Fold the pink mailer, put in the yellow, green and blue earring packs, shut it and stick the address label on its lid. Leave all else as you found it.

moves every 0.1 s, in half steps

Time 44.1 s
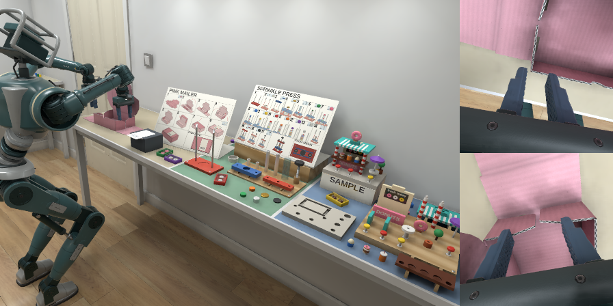C523 R357637672501600501442501418059e382564604 L307628691505600507582500442020e231565694

L474500529492500506500e480504498
L472500533492502506485e480504498
L465504546492502506500e472512500
L454512561492500506500e466520499
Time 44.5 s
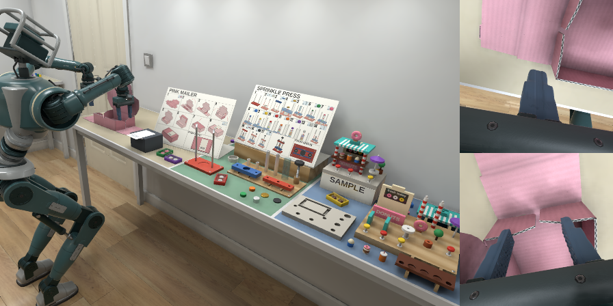C523 R357637672501600501442501418059e382564604 L299628699501600501581500441000e226567694

L445522575e456526497
L440530588e451530496
L436534593e455532495
L440534588e465526495
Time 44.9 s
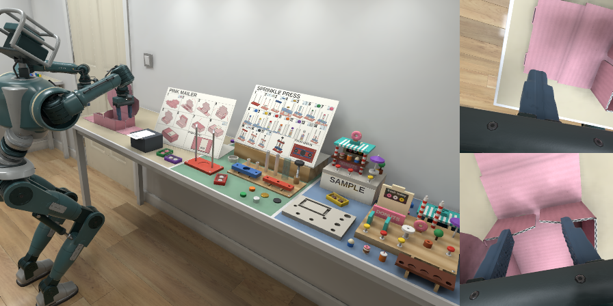C523 R357637672501600501442501418059e382564604 L285635717500600500581500442000e216574693

L463522556
L488508520
hold
hold
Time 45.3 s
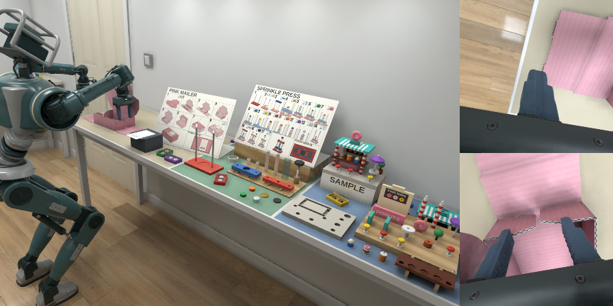C523 R357637673501600501442501418059e382564604 L282636721500600500581500442000e213576693

hold
hold
L505504503
hold
hold
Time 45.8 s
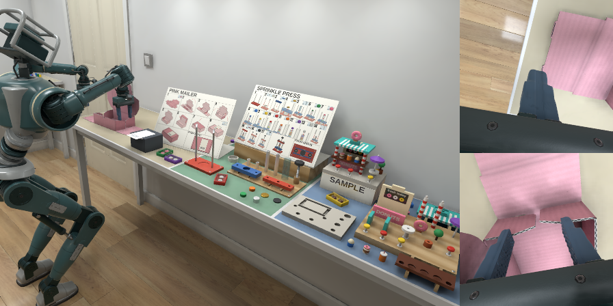C523 R357637673501600501442501418059e382564604 L282636721500600500581500442000e214575693

L503504503
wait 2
R501526502498498501507 L502546509
L503586516
L504584515
